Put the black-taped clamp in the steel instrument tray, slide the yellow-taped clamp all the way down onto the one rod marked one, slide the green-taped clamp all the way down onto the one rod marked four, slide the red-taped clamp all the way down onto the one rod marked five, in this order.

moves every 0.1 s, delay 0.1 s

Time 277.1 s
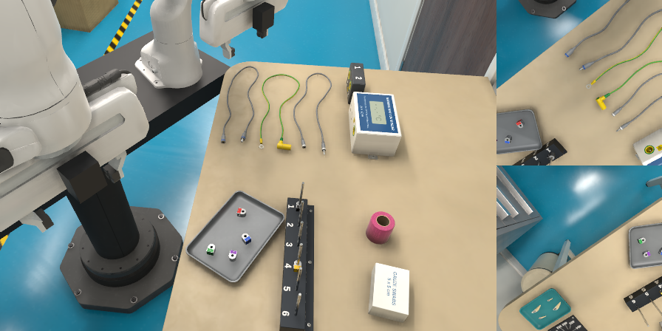C548 R452601323500600500567500574080e344537375 L499615426500600500567500574080e436535525

hold
L501502498500503499500
L503504494500508497493
L506507488500517494500
L510511482501525492493
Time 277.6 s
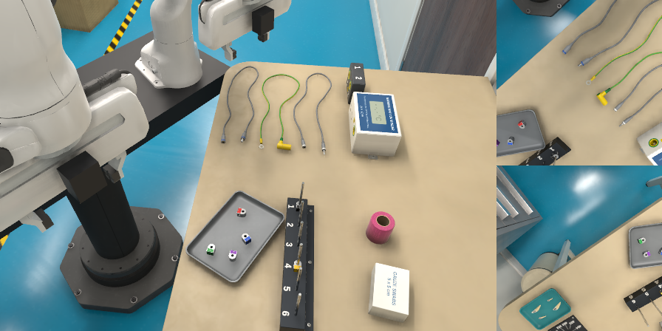C548 R452601323500600500567500574080e344537375 L500616424503600500574498567073e437535524

L513516477502533489500
L515519471504541486492
L516521468506544485500
L517523467509545485492
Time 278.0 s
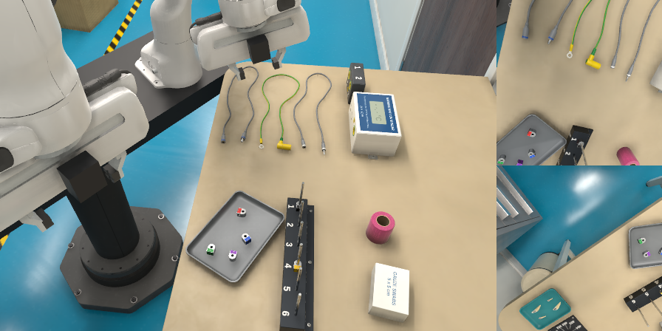C548 R452601323500600500567500574080e344537375 L506623413521598499596480517058e443534516

L517524467511545485500
L517523467513544486493
L517524467516543486500
L517526467518542486492
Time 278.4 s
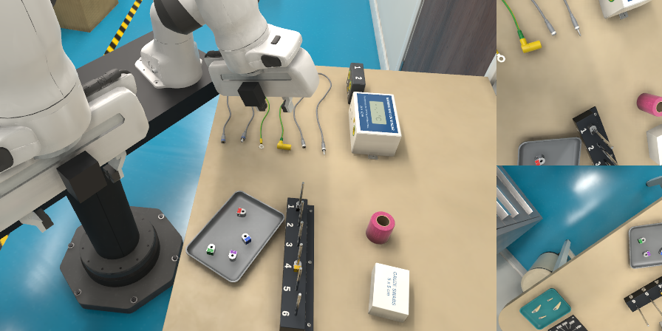C548 R452601323500600500567500574080e344537375 L514634398540592497577465447043e453536501

L517527467519541486500
L517526467521540487495
L515524470521536488500
L513522473518531490500
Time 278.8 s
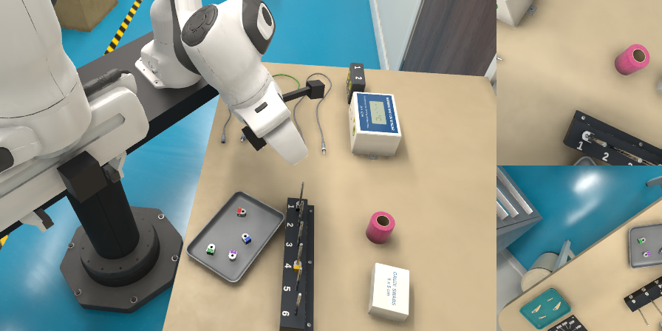C548 R452601323500600500567500574080e344537375 L521645384554584496523480405030e464543485

L510516480514523492500
L507511487509514494500
L504505493504507497500
L502502498501503499497
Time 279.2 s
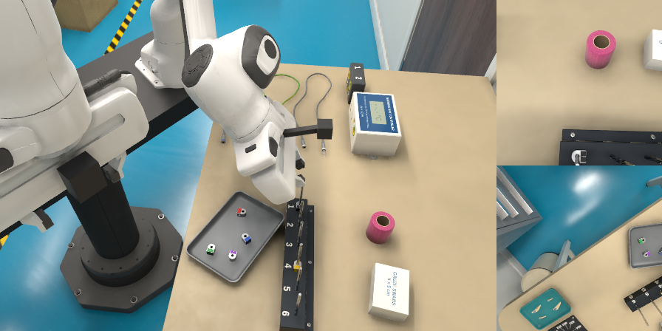C548 R452601323500600500567500574080e344537375 L525652376561579494491500400030e470550476

L501499500500501499497
L500499500500500500497
L500500500500499500497
L500500500500499500497
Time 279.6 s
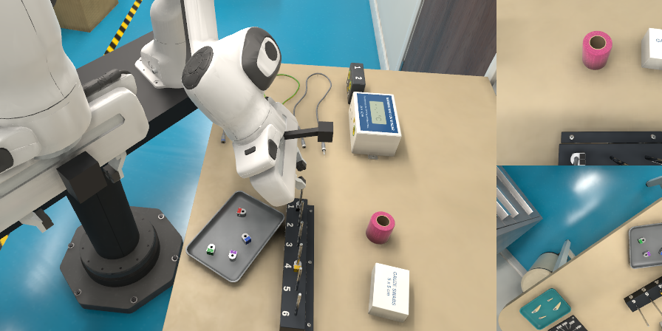C548 R452601323500600500567500574080e344537375 L526652376561579494489500401027e470550475

hold
L500500500
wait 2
L500505500
L501511500
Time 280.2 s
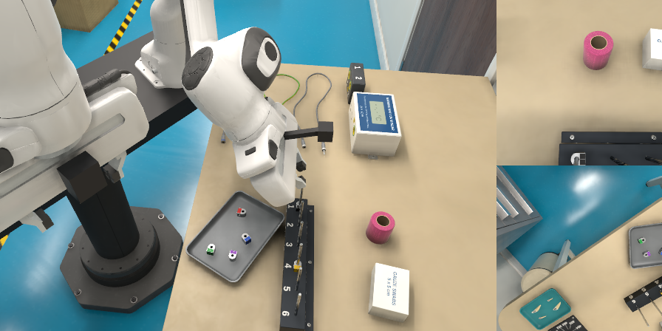C548 R452601323500600500567500574080e344537375 L525652376561579494490500401027e470550475

L502521500
L502528501
L502535501
L503536500
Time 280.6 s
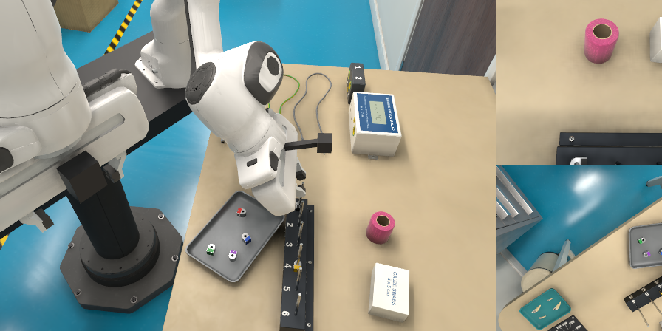C548 R452601323500600500567500574080e344537375 L526661376561579494490501400027e472553472

L504531500
L503523500
L500513499
L500506499
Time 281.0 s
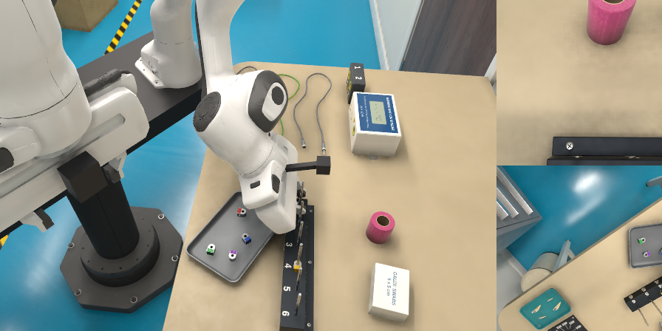C548 R452601323500600500567500574080e344537375 L528674376561579494490500400027e476560466

L500501500
hold
hold
L500499500500500500473
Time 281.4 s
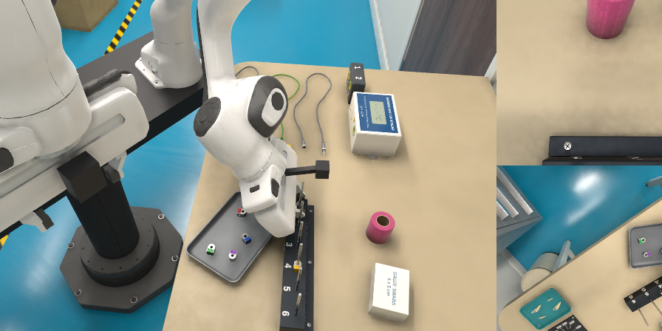C548 R452601323500600500567500574080e344537375 L527676376561579494490500401027e476561465

hold
L500500500
hold
hold
hold
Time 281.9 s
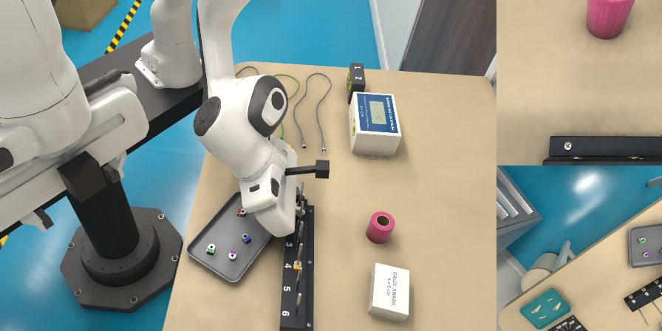C548 R452601323500600500567500574080e344537375 L527676376561579494490500401017e476561465

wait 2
L500495500
L500488500
L500482500
L500479500
L500480500
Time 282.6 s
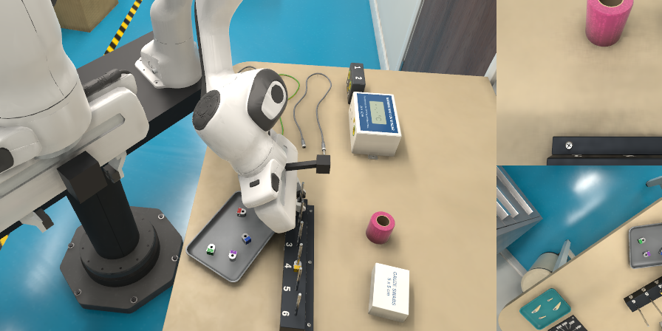C548 R452601323500600500567500574080e344537375 L527671376561579494490500401017e475558467

L500480500500500500500
L500480500
L500479500
L500479500
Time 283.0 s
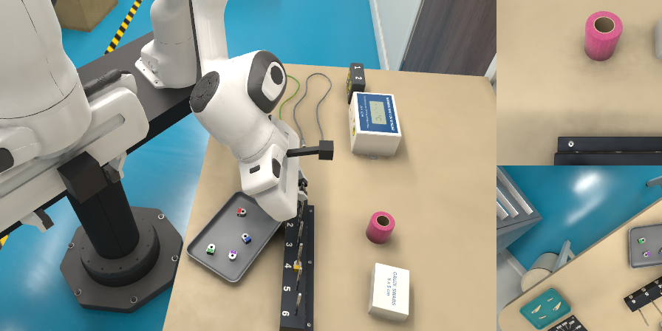C548 R452601323500600500567500574080e344537375 L527662376561579494490500401017e473554471

L500479500
L500478500
L498480499
L486494495
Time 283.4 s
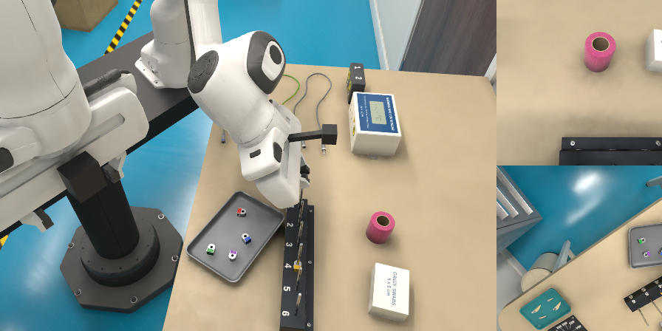C548 R452601323500600500567500574080e344537375 L527652376561579494490500401017e471550475

L474512492
L467527490
R500500500 L468534490
L472539491
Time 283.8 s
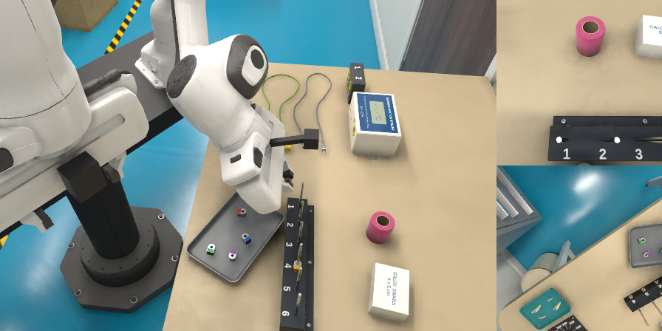C548 R452601323500600500567500574080e344537375 L518656373561579494490500401017e469552473

L478538493
L488530496
L495519498
L499509500
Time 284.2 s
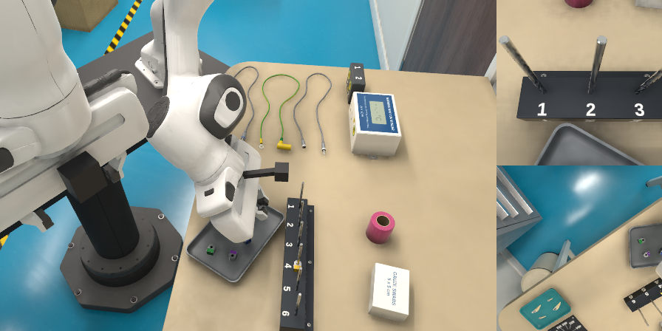C548 R452601323500600500567500574080e344537375 L508672369562579494490501401017e469559464

hold
hold
hold
L500500500
hold
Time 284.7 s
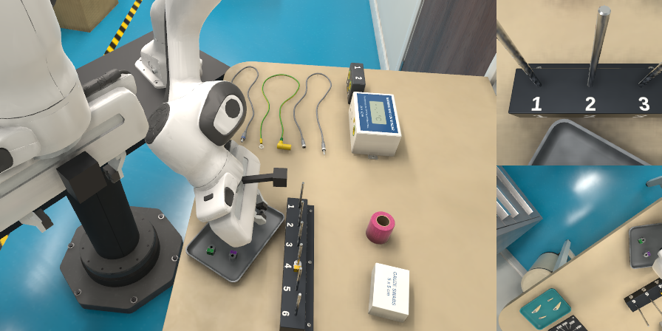C548 R452601323500600500567500574080e344537375 L508674369561579494490500401017e469560463

L500504500
L500508500
L500513500
L500515500
L500513500
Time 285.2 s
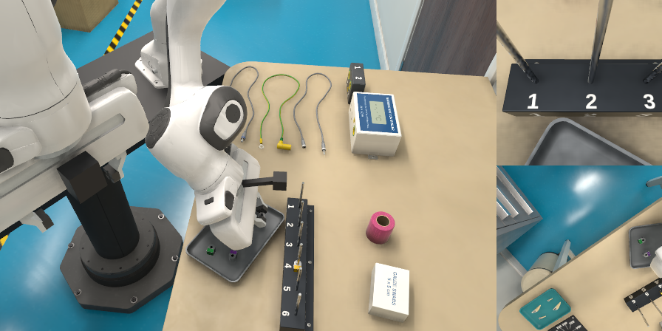C548 R452601323500600500567500574080e344537375 L508677369561579494490500401017e470561462

L500506500500500500511
hold
hold
hold
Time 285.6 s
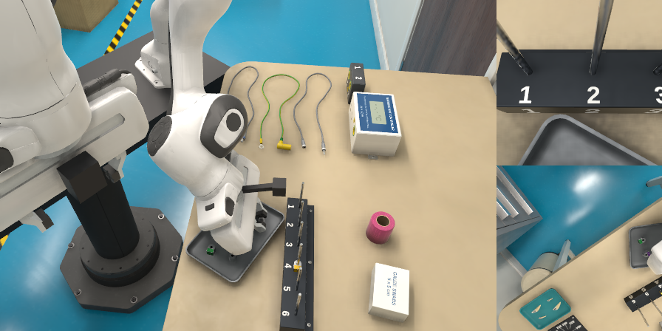C548 R452601323500600500567500574080e344537375 L508681369561579494490500401021e470563460

hold
hold
L500495500
L501487498
L502477492
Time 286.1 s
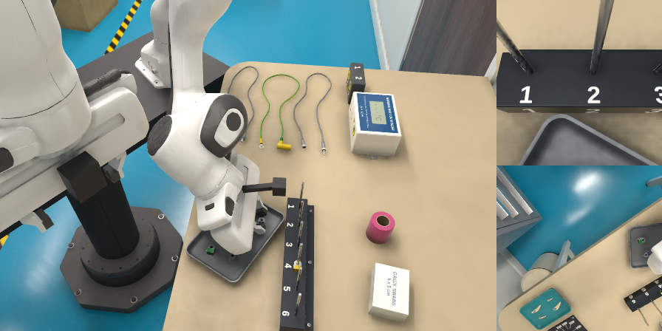C548 R452601323500600500567500574080e344537375 L508680369561579494490500401028e470563460

L505472484
L509477471
L512487461
L514496457
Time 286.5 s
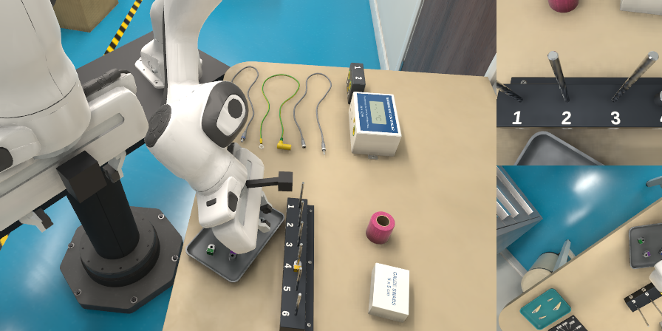C548 R452600323500600500567500574080e344537375 L510669362561579494490500401028e470562461

L516501459
L520511469
L523519480499501499500
L520519490
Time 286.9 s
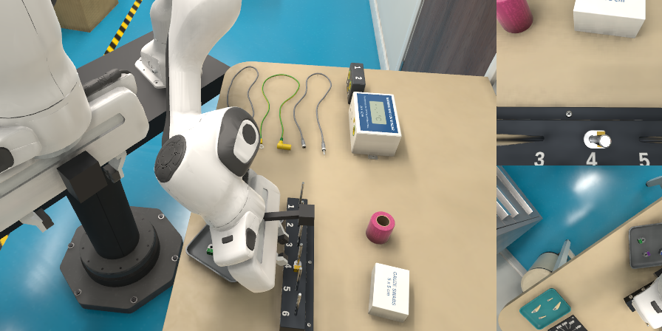C548 R452601323500600500567500574080e344537375 L518670345561579495490501400028e473575452

L512513496
L504506499
L501502500
hold
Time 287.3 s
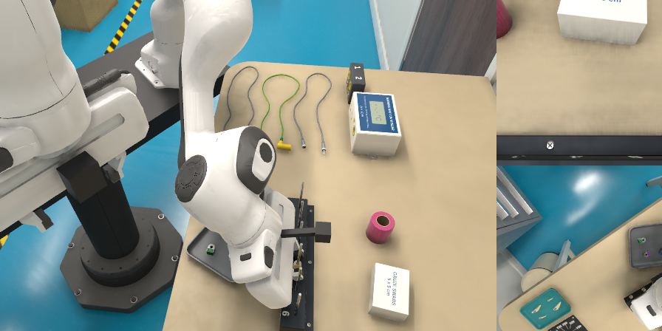C548 R452601323500600500567500574080e344537375 L524675342561579494490501401028e475582449

hold
L500500500500500500472
hold
hold
hold
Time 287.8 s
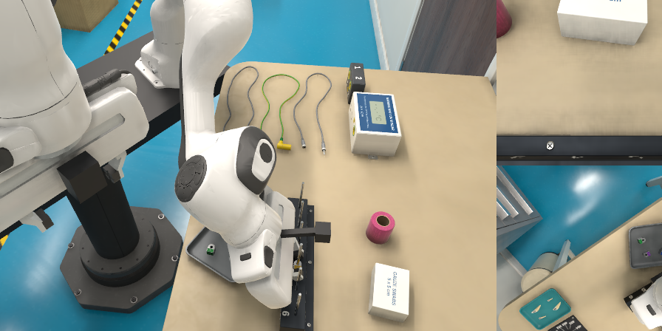C548 R452601323500600500567500574080e344537375 L524676342561579494489500401028e475582450

hold
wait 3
L501494500
L501488500
L501482500
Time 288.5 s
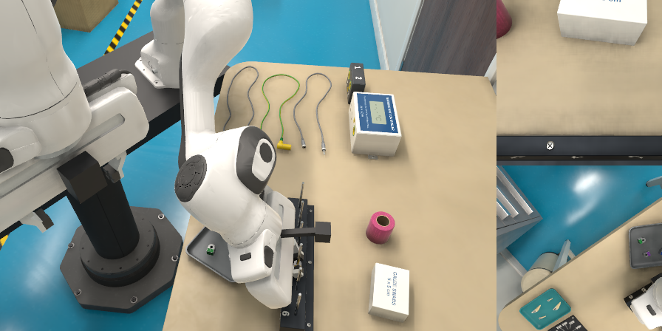C548 R452601323500600500567500574080e344537375 L524675342561579494489501401017e475581450

L500480500
L500480500
L501479500
L500480500
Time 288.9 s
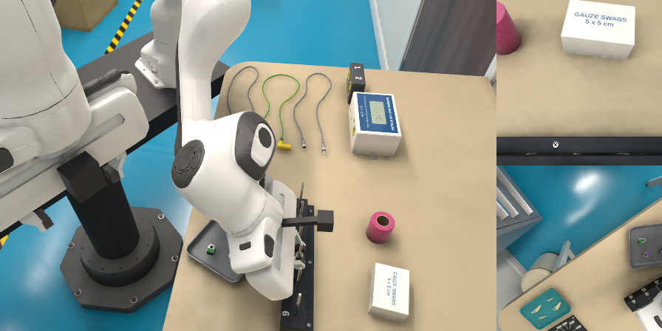C548 R452601323500600500567500574080e344537375 L524667342562579493489500401017e475577452

L500479500
L500480500
L500480500
L500478500
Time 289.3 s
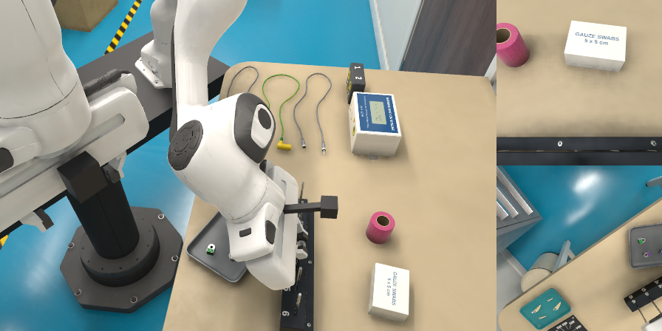C548 R452601323500600500567500574080e344537375 L524657342561579494489500401017e474573454

L501477502
L502486517
L504496535
L506500547
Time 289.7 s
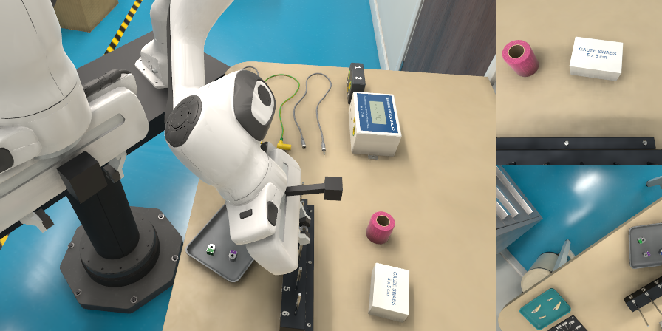C548 R452601323500600500567500574080e344537375 L524649345561579494490500401017e473567458

L506501551
L506504552
L506508548
L504513531
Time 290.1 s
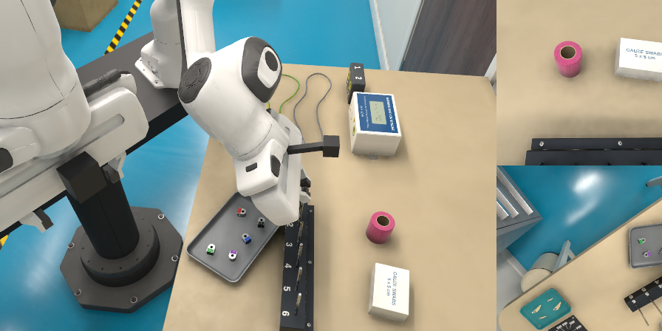C548 R452601323500600500567500574080e344537375 L527649367562578493489500401017e471553471

L502515514
L501511504
R500500500
hold
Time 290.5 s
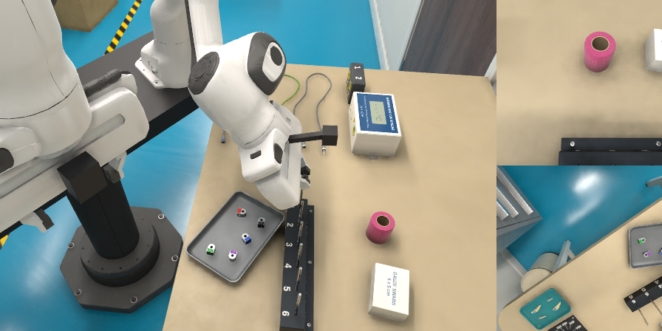C548 R452601323500600500567500574080e344537375 L528654376561579494490500401017e471551474

L499500500
L500500501500500500504
L500502500
L499505500
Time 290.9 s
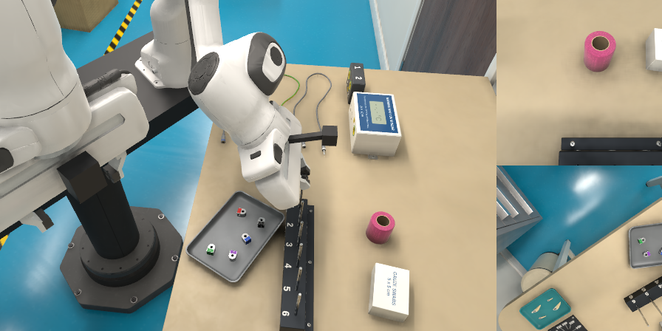C548 R452601323500600500567500574080e344537375 L528654376561579494490500401017e471551474

L498507500
L498506500
L499505500
L499504500
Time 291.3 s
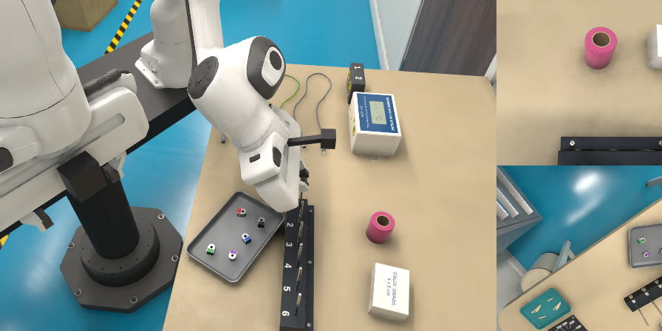C548 R452601323500600500567500574080e344537375 L527657376561579494490500401018e472552474

hold
hold
L499507500
L500515500
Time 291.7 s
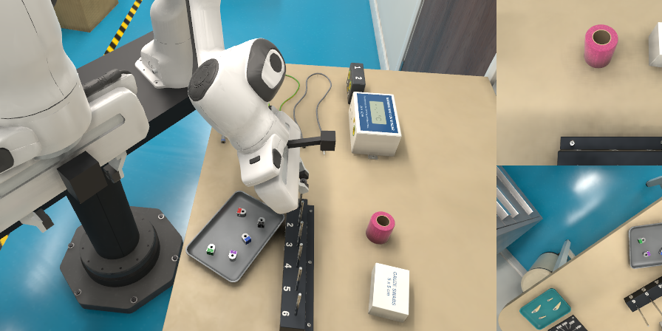C548 R452601323500600500567500574080e344537375 L527657376561579494490500401018e472552473

L500520500
L500519500
L500520500
L500520500
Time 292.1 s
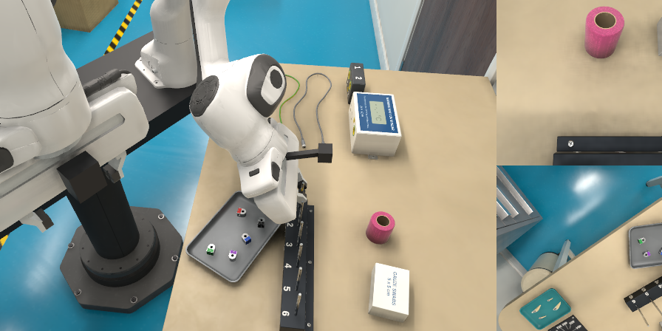C548 R452601323500600500567500574080e344537375 L527666376561579494490500401018e474556470

L500520500
L500518500
L500513500
L500508500499500500510
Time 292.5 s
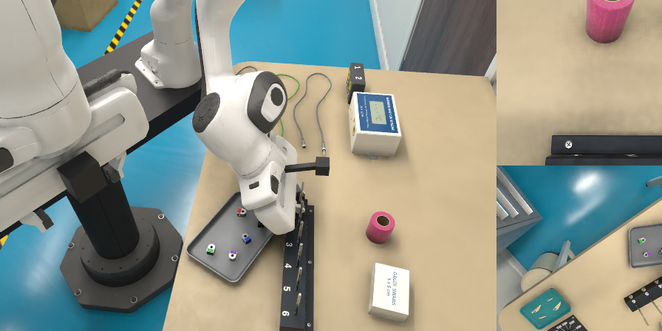C548 R452601323500600500567500574080e344537375 L527674376561579494490501401018e475560466

hold
hold
hold
hold
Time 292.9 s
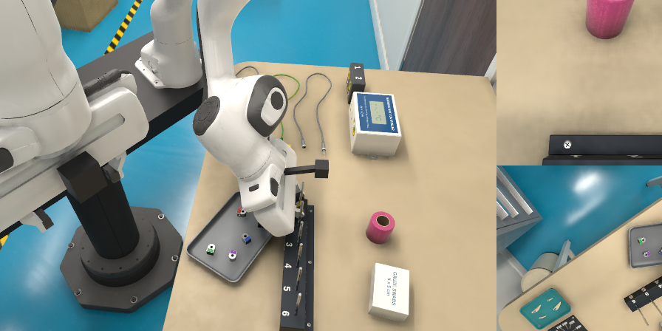C548 R452601323500600500567500574080e344537375 L527676376561579493490500401028e476561465

hold
L497496500
L491490501
L481481499500501500500
L473478496
L465483489500502500500
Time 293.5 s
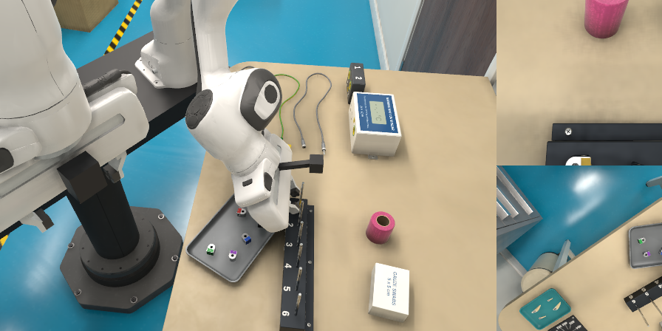C548 R452601323500600500567500574080e344537375 L523671376561579493489500401028e473557467

L461491483501503500500
L459498477501504500500
L460501475500504500497
L460504475500504500500
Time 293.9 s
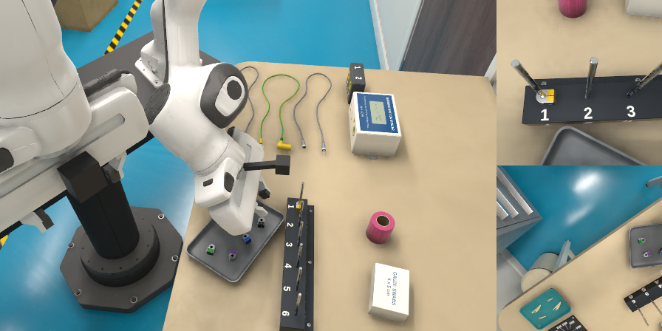C548 R452601323500600500567500574080e344537375 L506666368561579491485500401028e468556467

L461503475500505500500
L463506477500505500500
L468509480499504500500e496513486
L480512487
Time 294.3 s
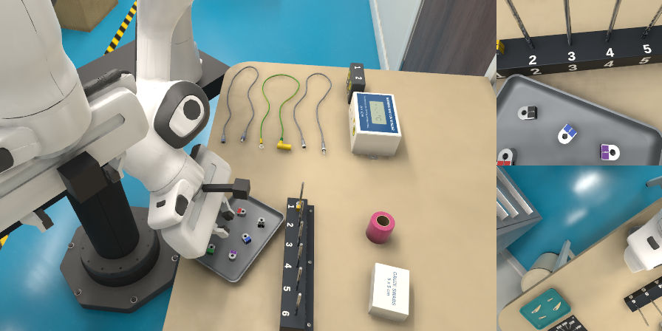C548 R452601323500600500567500574080e344537375 L489668357560579487478500402025e463560460

L492512494
L498507499
L499502499500501500500
L500499500
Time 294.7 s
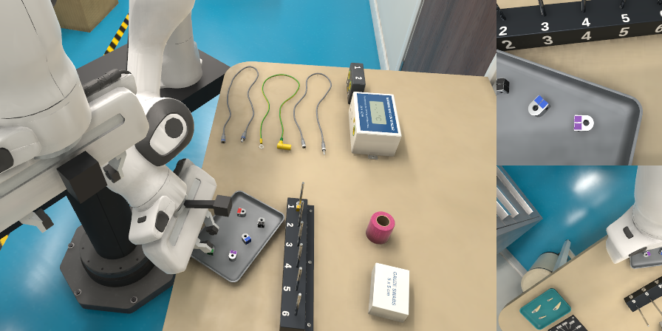C548 R452601323500600500567500574080e344537375 L483673354560579486477500403025e463564457

hold
hold
hold
L501505500
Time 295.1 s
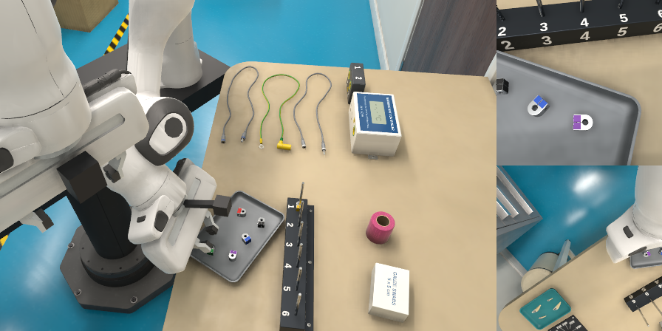C548 R452601323500600500567500574080e344537375 L483672353560579485476500403025e463564457

L501511500
L500518500
L500520500
L500514500
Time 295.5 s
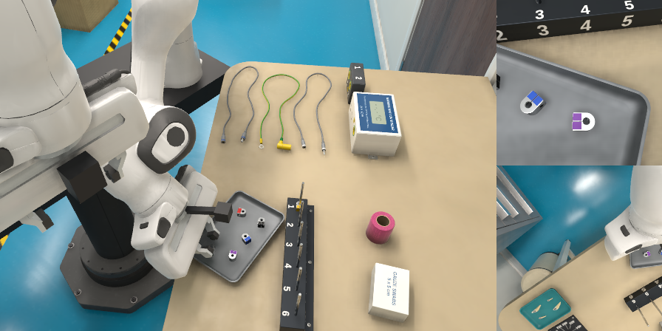C548 R452601323500600500567500574080e344537375 L484678353560579485476500403025e464566455

L500506500
L499501499
hold
hold
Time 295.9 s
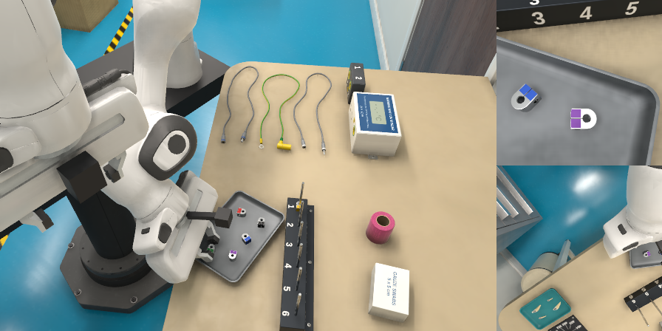C548 R452601323500600500567500574080e344537375 L484681353560579485476500403025e464569453

L500500500500501500475
L500500500
hold
hold
